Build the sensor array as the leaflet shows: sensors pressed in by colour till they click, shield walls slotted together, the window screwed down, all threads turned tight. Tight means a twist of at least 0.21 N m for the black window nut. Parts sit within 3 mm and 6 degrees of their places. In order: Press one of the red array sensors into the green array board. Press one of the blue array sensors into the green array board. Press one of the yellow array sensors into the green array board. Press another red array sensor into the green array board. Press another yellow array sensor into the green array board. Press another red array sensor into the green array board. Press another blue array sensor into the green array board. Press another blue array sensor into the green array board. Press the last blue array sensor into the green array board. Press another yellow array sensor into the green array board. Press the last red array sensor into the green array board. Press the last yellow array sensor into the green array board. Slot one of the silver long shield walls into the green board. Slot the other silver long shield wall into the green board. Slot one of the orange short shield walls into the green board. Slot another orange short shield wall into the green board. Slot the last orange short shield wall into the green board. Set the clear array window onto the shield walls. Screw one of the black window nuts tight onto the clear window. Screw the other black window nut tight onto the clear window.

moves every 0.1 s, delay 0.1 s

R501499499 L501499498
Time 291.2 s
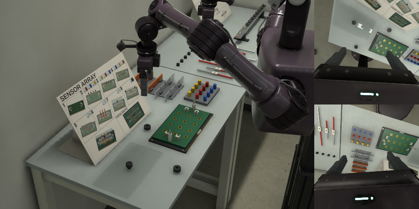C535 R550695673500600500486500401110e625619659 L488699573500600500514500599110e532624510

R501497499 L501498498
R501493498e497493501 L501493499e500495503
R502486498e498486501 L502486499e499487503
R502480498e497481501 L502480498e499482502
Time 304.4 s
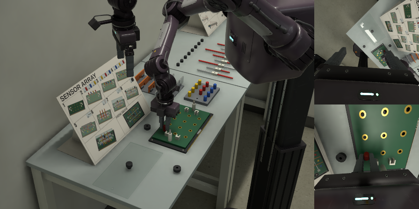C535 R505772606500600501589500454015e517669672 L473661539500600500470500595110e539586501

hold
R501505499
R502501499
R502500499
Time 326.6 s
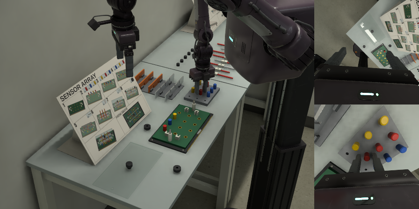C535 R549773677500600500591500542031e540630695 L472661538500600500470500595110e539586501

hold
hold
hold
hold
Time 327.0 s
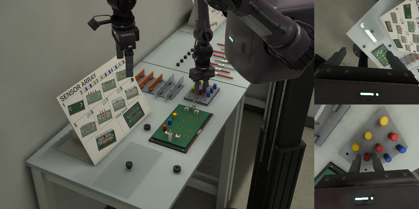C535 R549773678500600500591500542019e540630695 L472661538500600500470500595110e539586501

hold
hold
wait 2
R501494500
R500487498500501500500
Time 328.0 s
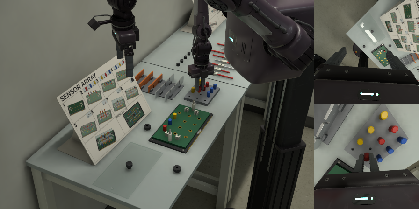C535 R544766671500600500596500528015e542624694 L472661538500600500470500595110e539586501

R472499457501528500500
R471500457501528500500
R471499456500528500500
R473500458500528500500
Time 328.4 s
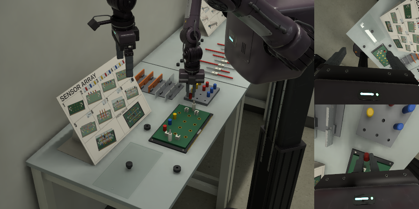C535 R532765653500600500599500486015e539633694 L472661538500600500470500595110e539586501

R477504463500525500500
R482508471500519500500
R490509484500510500500
R498507495
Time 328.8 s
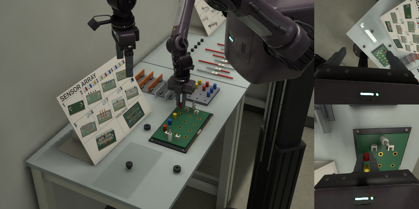C535 R522768638500600500589500455015e533645691 L472661538500600500470500595110e539586501

R502504500500501501500
hold
hold
hold
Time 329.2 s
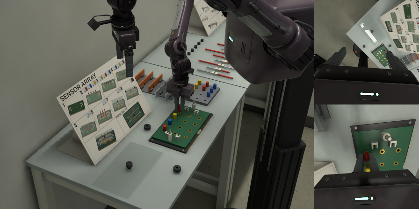C535 R522769638500600500589500454015e533646691 L472661539500600500470500595110e539586501

R500502499
R500504499
R502503499
R503502499
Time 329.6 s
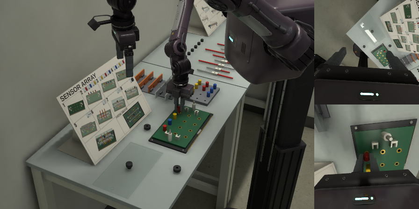C535 R522770638500600500589500454015e533646691 L472661538500600500470500595110e539586501

R502502498
R500502498
R499500500
R500500501
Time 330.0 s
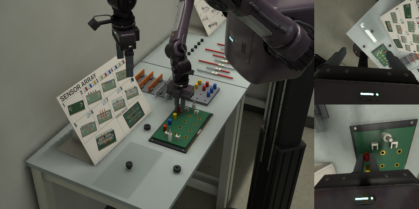C535 R522771638500600501589500454015e533647691 L472661539500600500470500595110e539586501

R501500500
R501501499
hold
hold
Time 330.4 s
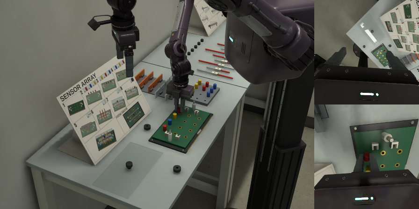C535 R522772638500600500589500454015e533647691 L472661538500600500470500595110e539586501

hold
R501502499e496501498
R501505499
R501507499
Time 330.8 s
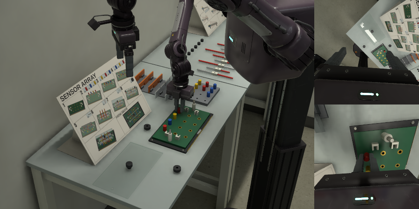C535 R522772638500600501589500454015e532647690 L472661538500600500470500595110e539586501

R501508499
R501508499
hold
R501504499
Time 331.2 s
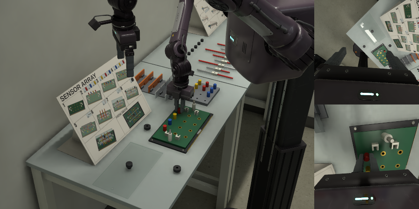C535 R522772638500600501589501454015e532647690 L473661538500600500470500595110e539586502

R501501499
R501500499
hold
hold
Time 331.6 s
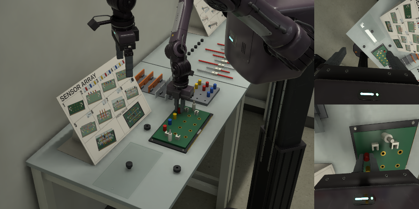C535 R522772638500600500589500454015e532647690 L472661539500600500470500595110e539586502

hold
R501500499500500500516
hold
hold
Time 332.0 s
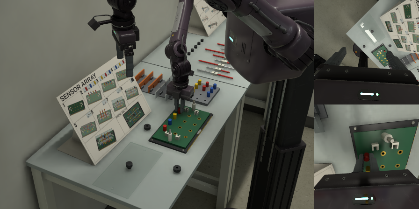C535 R522772638500600500589500454015e532647690 L472661538500600500470500595110e539586501

hold
R502497500500499500500
R503489503500498500500
R504483508500495500500
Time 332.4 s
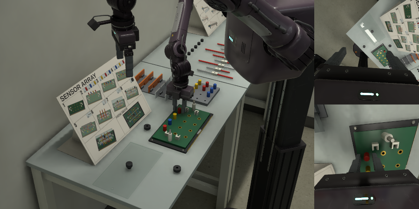C535 R522771638500600500589500455031e533645691 L472661538500600500470500595110e539586501

R511485522500486500500
R517490537500478500500
R520494545500474500500
R521496546500472500500
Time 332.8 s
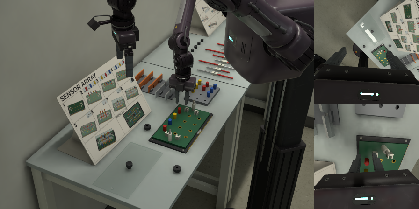C535 R527766650500600500597500478031e539633694 L472661538500600500470500595110e539586501

R521497546500472501500
R520498546500473501500
R520498544500473500500
R518499540500475500500
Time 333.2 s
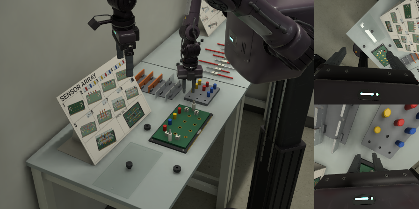C535 R535765671500600500598500519031e543622695 L472661538500600500470500595110e539586501

R513502529500482500500
R509504517500490500500
R504503507500495500500
hold
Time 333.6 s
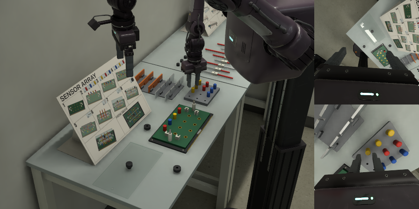C535 R539766682500600499591500541031e543621694 L472661538500600500470500595110e539586501

hold
hold
R502507499
R502514499
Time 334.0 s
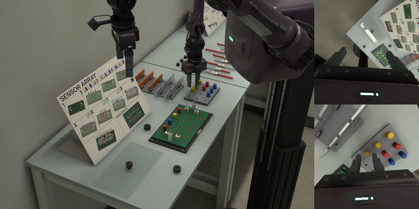C535 R540767682500600500590500543031e542623694 L472661538500600500470500595110e539586501

R502515499
R501512500
R501506499
hold
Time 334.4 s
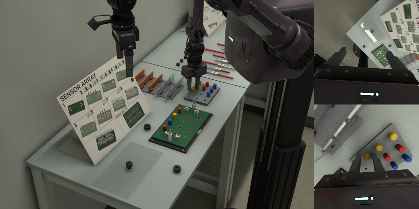C535 R540773682500600499590500543031e541628695 L472661539500600500470500595110e539586501

R502499499
hold
hold
hold
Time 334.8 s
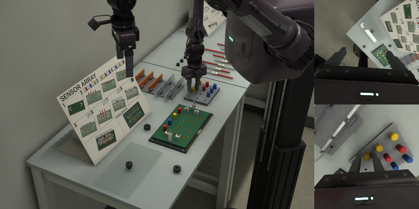C535 R540773682500600500590500543031e541628695 L472661538500600500470500595110e539586501

R501500499500501501470
hold
R501499499500500500500
hold
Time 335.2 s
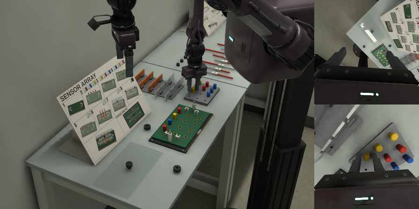C535 R540773682500600500591500542031e541628695 L472661538500600500470500595110e539586501

hold
hold
hold
hold
R501496500
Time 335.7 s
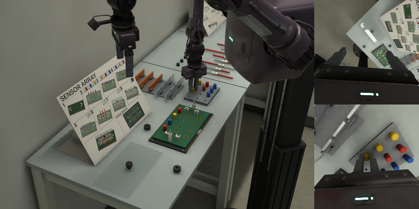C535 R540773682500600499591500542015e541628695 L472661538500600500470500595110e539586501

R501489500
R500482494501502500500
R497476483501505500500
R492478469500510500500e508488500
